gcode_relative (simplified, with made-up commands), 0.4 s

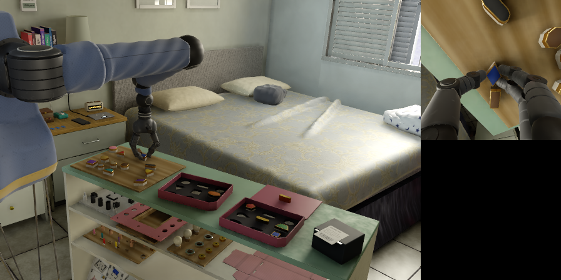R 805 39 36, -1 0 -100, -81 59 1, 21, tips 0 -20 176, 15 24 178, -15 23 178. Base. Camera -597 -1172 798, 80 49 -35, 53 -84 5

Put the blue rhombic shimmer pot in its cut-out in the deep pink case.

G91 G1 X-5.7 Y-12.2 Z32.7 A0.2 B0.3 C1.5 S6.4
